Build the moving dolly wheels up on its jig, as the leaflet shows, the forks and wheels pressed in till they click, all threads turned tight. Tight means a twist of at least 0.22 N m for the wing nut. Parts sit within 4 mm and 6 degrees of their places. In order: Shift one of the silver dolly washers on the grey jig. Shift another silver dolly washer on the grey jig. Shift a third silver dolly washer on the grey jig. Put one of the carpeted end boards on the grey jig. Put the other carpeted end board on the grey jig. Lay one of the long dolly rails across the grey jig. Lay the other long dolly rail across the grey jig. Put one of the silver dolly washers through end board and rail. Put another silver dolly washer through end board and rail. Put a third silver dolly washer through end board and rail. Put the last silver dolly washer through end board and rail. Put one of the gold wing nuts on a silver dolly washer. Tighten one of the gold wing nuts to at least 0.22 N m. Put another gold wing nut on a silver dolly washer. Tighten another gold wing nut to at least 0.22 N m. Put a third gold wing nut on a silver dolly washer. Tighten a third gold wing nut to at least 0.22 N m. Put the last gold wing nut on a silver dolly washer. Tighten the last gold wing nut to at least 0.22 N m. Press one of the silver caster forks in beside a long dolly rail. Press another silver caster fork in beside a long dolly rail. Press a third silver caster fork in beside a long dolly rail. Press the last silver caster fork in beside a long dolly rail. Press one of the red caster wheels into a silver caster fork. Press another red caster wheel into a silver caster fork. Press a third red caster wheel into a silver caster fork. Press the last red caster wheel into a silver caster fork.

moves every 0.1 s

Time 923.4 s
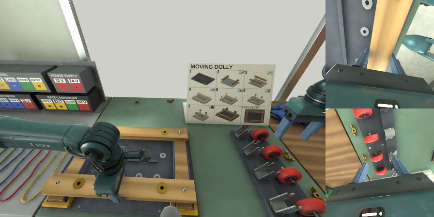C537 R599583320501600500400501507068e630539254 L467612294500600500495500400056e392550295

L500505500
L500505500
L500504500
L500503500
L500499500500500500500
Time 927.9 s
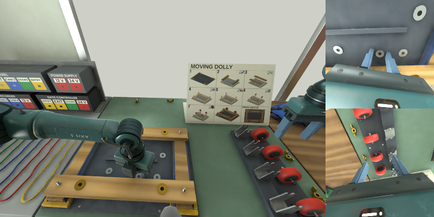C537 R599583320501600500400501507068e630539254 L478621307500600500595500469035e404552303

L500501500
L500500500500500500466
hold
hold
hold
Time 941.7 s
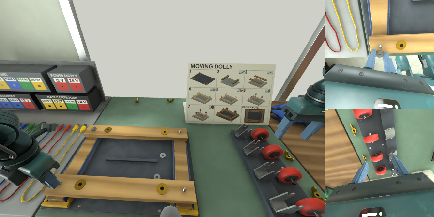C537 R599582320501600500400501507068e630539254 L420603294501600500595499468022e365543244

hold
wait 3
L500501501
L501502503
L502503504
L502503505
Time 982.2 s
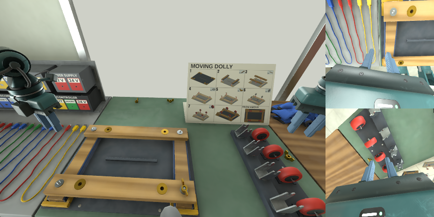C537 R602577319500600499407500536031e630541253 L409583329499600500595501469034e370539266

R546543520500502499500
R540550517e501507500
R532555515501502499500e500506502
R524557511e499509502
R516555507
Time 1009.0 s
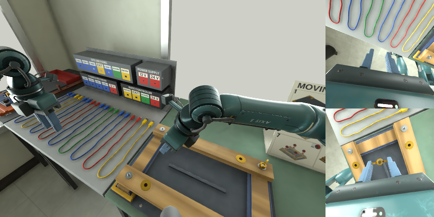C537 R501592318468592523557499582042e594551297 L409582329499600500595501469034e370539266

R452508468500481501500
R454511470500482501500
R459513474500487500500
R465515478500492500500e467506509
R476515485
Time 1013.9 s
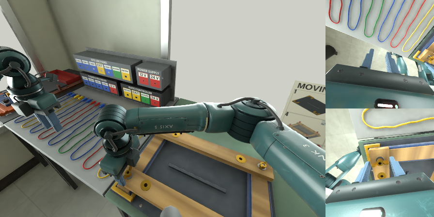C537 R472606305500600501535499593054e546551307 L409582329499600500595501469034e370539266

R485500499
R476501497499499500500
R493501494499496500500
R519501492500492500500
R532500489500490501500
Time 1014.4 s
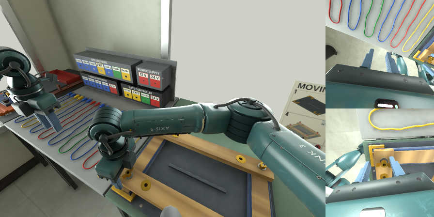C537 R472607302500600500528500596054e544552306 L409582329499600500595501469034e370539266

R529500484500490500500
R517500479500491500500
R503500476500491500500
R490500480500490500500
R481500486499490499500
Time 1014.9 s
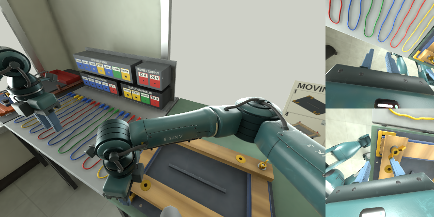C537 R476607293500600501513499599055e549552307 L409582329499600500595501469034e370539266

R474500496499490500500
R473500506500490501500
R481500515500490501500
R493500522500490500500
R506499523500490500500
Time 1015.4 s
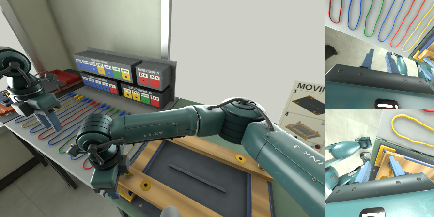C537 R466607298500600499493501600054e540551306 L409582329499600500595501469034e370539266

R515499520501490501500
R527499514501491501500
R534500506501491500500
R531501494500491499500
R520501484500490500500
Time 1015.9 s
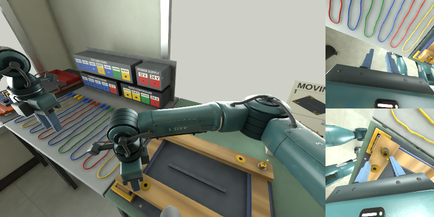C537 R479606301499600500478499597055e553550307 L409582329499600500595501469034e370539266

R508500479500490500500
R498500478500490499500
R484500481499490499500
R474500486499490500500
R473500498499490500500
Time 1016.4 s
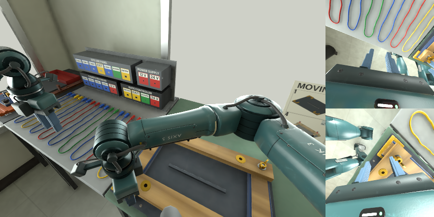C537 R474607292500600500459500591054e549550307 L409582329499600500595501469034e370539266

R479500509500490500500
R490500519500491500500
R499500523500490501500
R512500526501490501500
R524501525501490501500
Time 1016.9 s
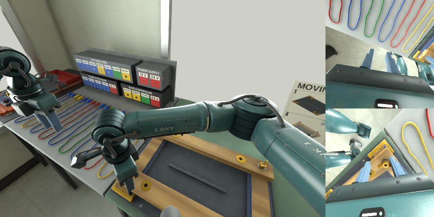C537 R472607300500600500445500583054e547550307 L409582329499600500595501469034e371539266

R530501516501491500500
R528500504500491500500
R522500491500490500500
R514500482500490499500
R501500476500490499500
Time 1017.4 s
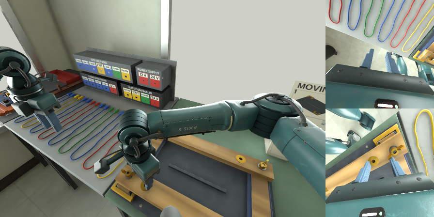C537 R484607300500600500430500571055e558549307 L409582329499600500595501469034e370539266

R488500475500491500500
R480500481500490500500
R478500490499490500500
R479500505499490500500
R483500516500490500500
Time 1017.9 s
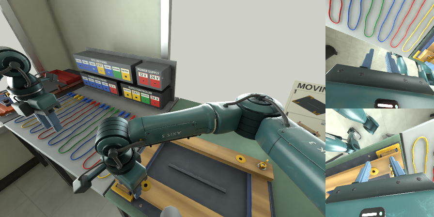C537 R474607295500600500418500558054e549549307 L409582329499600500595501469034e370539266

R493500526500490500500
R505500531500491501500
R515500529500491501500
R521501522501490500500
R524501509501490500500
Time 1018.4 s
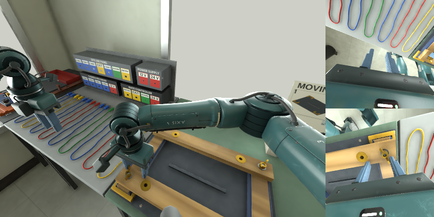C537 R480607308500600500409500542055e553548307 L409582329499600500595501469034e370539266

R525500497500490500500
R517500485500491500500
R507500478500491499500
R496501474500490499500
R488500476500490500500
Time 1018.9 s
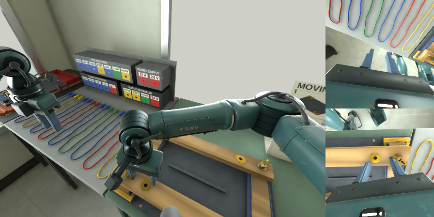C537 R485607301500600501404500528054e559548307 L409582329499600500595501469034e370539266

R480500485499490500500
R476500499499490500500
R479500512499490500500
R486500520500490500500
R496500529500490501500
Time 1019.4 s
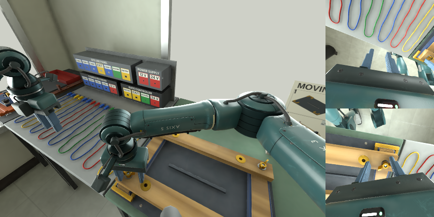C537 R475607303501600499400501508054e550548307 L409582329499600500595501469034e370539266

R502500530500491501500
R497500514501495500500
R489500492501498500500
R489500486
hold
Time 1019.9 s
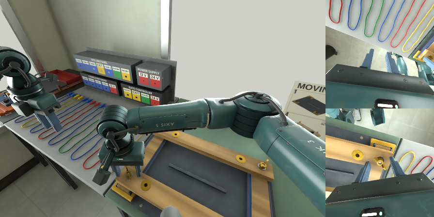C537 R472607305500600500400500501054e547548307 L409582329499600500595501469034e371539266

hold
R500500500
R499500500500500500460
R500500500500500500460
R500500500500500500460
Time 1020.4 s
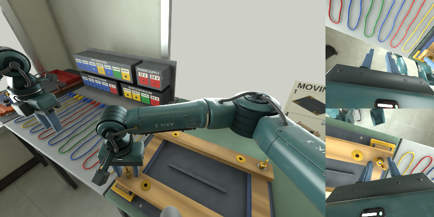C537 R472607305500600500400500501037e547548307 L409582329499600500595501469034e370539266

R500500500500500500460
R500500500500500500467
hold
hold
hold
R500500500500503500500
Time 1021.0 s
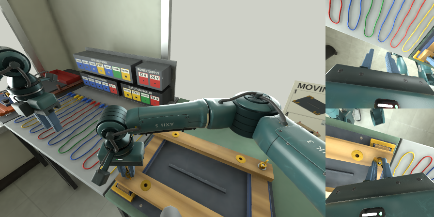C537 R472607305500600500400500501016e547548307 L409582329499600500595501469034e370539266

R500500500500517500500
R500500500500532500500
R500500500499539500500
R500500500499541500500
R500500500500542500500e502505500
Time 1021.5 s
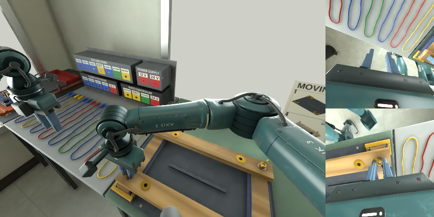C537 R472607305500600499414500551016e547548307 L409582329499600500595501469034e370539266

R500500500500542500500
R500500500500541500500
R500500500500539500500
R500500500500525500500
R500500500500511500500
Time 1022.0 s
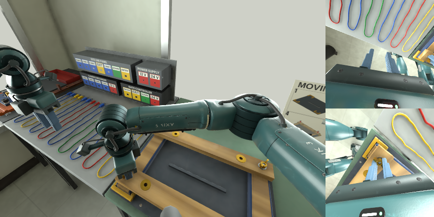C537 R472606305500600500460500592016e547549307 L409582329499600500595501469034e370538266

hold
R500500500500500500500
hold
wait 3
R500500500500500500518
hold
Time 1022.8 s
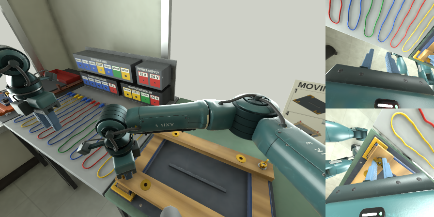C537 R472606305500600500463500593017e547549307 L409582329499600500595501469034e370538266

hold
hold
R501497501
R503486503
R507474508500503501500
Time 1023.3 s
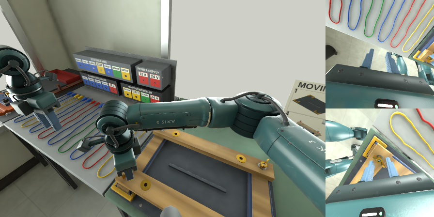C537 R473604306500600500463500593034e548548307 L409582329499600500595501469034e370538266

R515464518499516505500
R524462530498529510497
R532468540498535512500
R538477547499537512500
R541487550501535512500
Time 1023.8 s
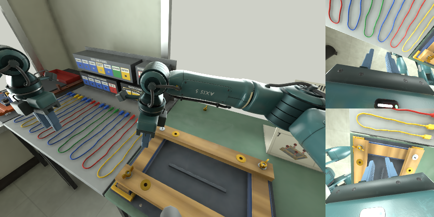C537 R488587325482598503517500599031e568543307 L409582329499600500595501469034e370538266

R542494552503534512500
R543499553504533510500
R543503554505533509500
R543506554507531509500
R545508555508531508500
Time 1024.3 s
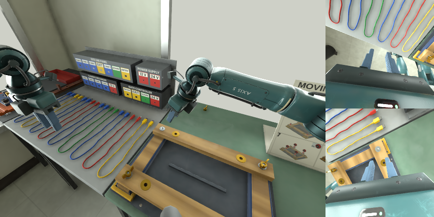C537 R511588352473593526569500573031e588547301 L409582329499600500595501469034e370538266

R545511554508531507500
R545513554509532506500
R545515552510532505500
R546517552511532504500
R547520552511532503500
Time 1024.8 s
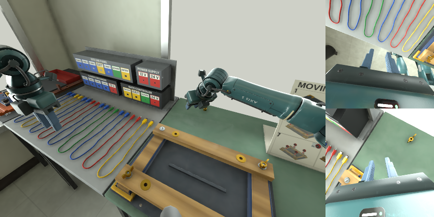C537 R536596380488584554597499523031e595553297 L409582329499600500595501469034e370538266

R547521551511533501500
R546523550512534500500
R544525546512533499500
R538527540509525498500
R529524531506516498500
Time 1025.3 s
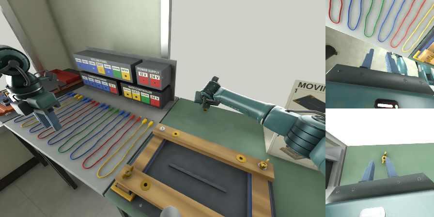C537 R557607401519573566596499473031e584559301 L409582329499600500595501469034e370538266

R518518520
R509512510501502499500
R502506504
hold
hold
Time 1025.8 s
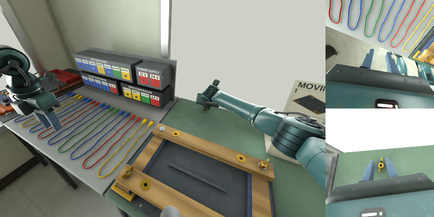C537 R563613407524571566594498467031e578562302 L409582329499600500595501469034e370538266

hold
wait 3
R500509500
R500518500500501500500
R500519500
R499512500
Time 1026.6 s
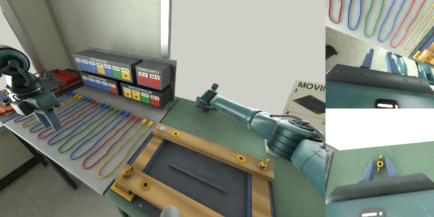C537 R563618407525571566594498466031e576564302 L409582329499600500595501469034e370538266

hold
R500502500
R501500500
R500500500500500500469
hold
R500500500
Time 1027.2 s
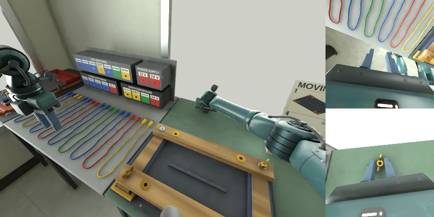C537 R562620407525571566594498467025e575565302 L409582329499600500595501469034e370538266

hold
hold
hold
R500497500
R500491500
R500486500
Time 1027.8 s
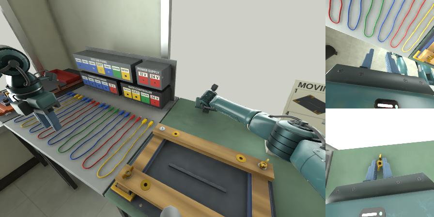C537 R562618406525571566594498466016e576564302 L409582329499600500595501469034e370538266

R500484500
R500488500
R500494500
hold
hold
hold
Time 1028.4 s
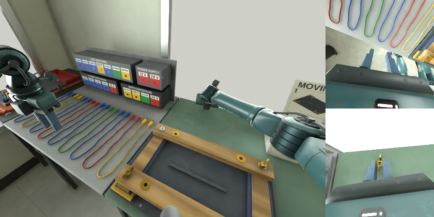C537 R562613407525571566594498466016e577562302 L409582329499600500595501469034e370538266

R494491494500498500500
R485481487500496500500
R473475476500492500500
R461475466500489500500
R455478460500488500500e521490493
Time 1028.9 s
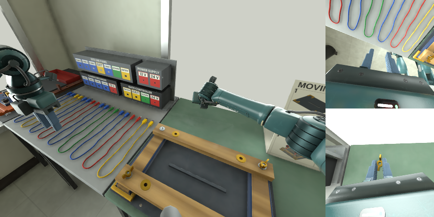C537 R552604398518571568597498477016e586559300 L409582329499600500595501469034e370538266

R452481457500488500500
R451485456499488500500
R449488455499488500500
R449491455500488500500
R448494454500488500500
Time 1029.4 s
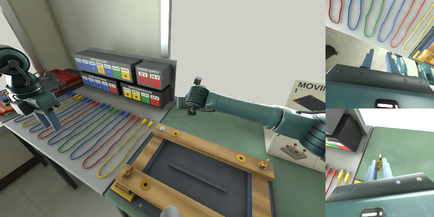C537 R529596378504571571600498496016e589557299 L409581329499600500595501469034e370538266

R449498454500487500500
R450502456499487500500
R457508462499490500500
R466512469500493500500e484505505
R479512481500496500500e489504503
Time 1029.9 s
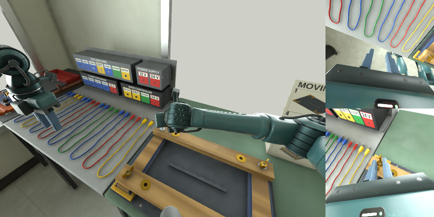C537 R504597356490571570599498516016e582560301 L409581329499600500595501469034e370538266

R489509490
R496505497
hold
hold
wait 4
R500501501
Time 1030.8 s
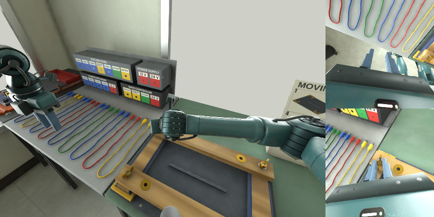C537 R500600352488571570598498518016e580561302 L409582329499600500595501469034e370538266

R500502503
R499502505
R499502505
R499502505
R499503505
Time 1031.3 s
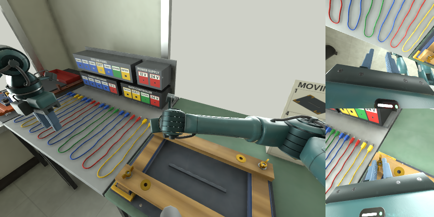C537 R500601354488571570598498518016e580561302 L409582329499600500595501469034e370538266

R499503505
R499502505
R499502505
R499504503
R500506501
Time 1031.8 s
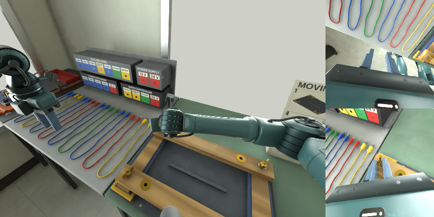C537 R499603357488571570598498518016e579562302 L409582329499600500595501469034e370538266

R500506500
R500505500
hold
R500500500
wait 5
R500500500500500500530
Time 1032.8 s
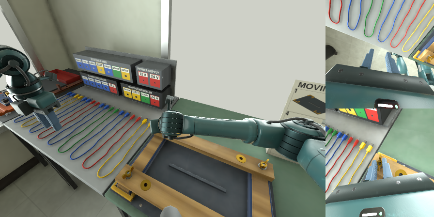C537 R499605357489571570598498518018e578563302 L409582329499600500595501469034e370538266

hold
hold
hold
hold
hold
R500500500499500500500
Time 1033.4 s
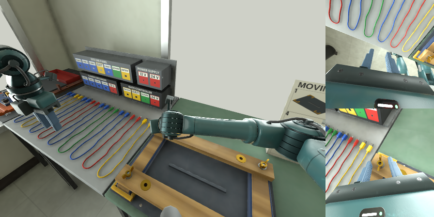C537 R499605357489571570598498518046e578563302 L409582329499600500595501469034e370538266

R500500500493500499500
R500501500487500498500
R500501500483500497500
R500501499482500497500
R499500499482500497500
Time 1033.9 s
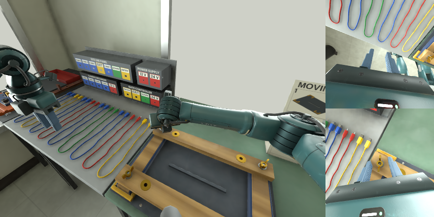C537 R499605357491585552598499518046e575560304 L409582329499600500595501469034e370538266

R500499500483500497500
R500500499483500497500
R500501499482500497500
R500501499482500497500
R500501499482500496500
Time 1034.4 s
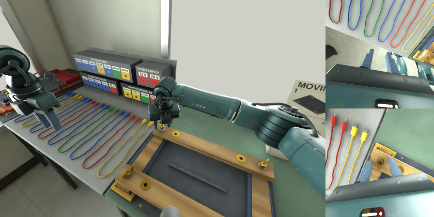C537 R499605356496597522598500518046e566556306 L409582329499600500595501469034e370538266

R500501499483500496500
R500501499484500497500
R500501500489500498500
R500500500
hold
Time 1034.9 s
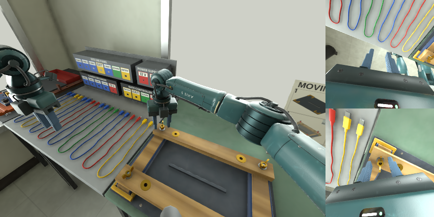C537 R499606356500600499598500519046e555554307 L409582329499600500595501469034e370538266

hold
R505502512500500500500
R510502523
R517502522
R522500513
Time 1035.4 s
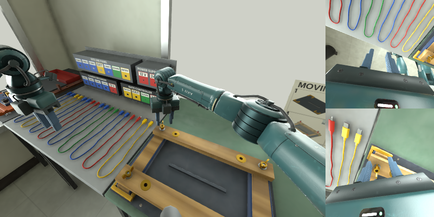C537 R503606362501600499598500519046e553553307 L409582329499600500595501469034e371538266

R523500501
R521500490
R515500477
R508500469
R497500471
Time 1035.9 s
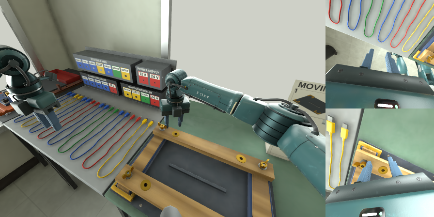C537 R512606355500600500598500518046e567555306 L409582329499600500595501469034e370538266

R487500480
R479501491499499500500
R476501500
R479501513
R484500525
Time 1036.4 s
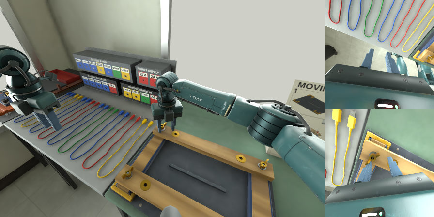C537 R503607352501600499598500519046e561555307 L409582329499600500595501469034e370538266

R494500530
R505500527501500500500
R516500518
R523500509
R524500497
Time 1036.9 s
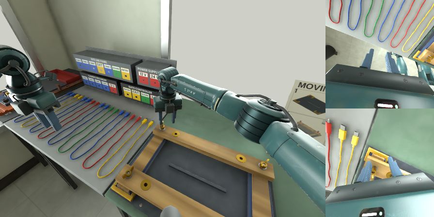C537 R505607363501600499598500519046e555553307 L409582329499600500595501469034e371538266

R520500485
R512500474
R504500469499499500500
R493501473
R483500483
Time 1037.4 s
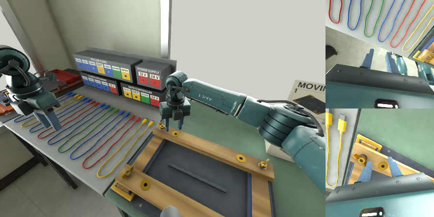C537 R511607352500600500598500520046e569556306 L409582329499600500595501469034e370538266

R477500494
R477500505
R481500519
R488500530
R499500530
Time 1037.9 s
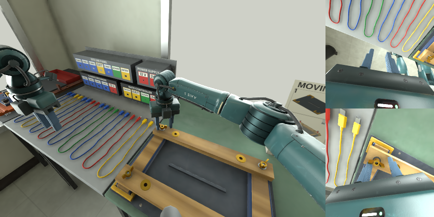C537 R501607357501600499598500520046e556554307 L409582329499600500595501469034e370538266

R509500523501500500500
R519500513
R524500505
R523500491
R518500479
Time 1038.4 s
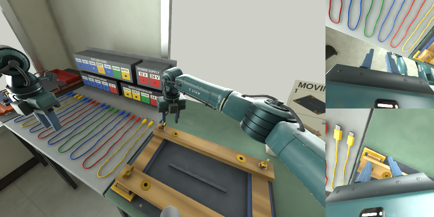C537 R509607362500600500598500520046e560553307 L409582329499600500595501469034e370538266

R509500471500499500500
R500501471
R488501477
R480500488
R476500499
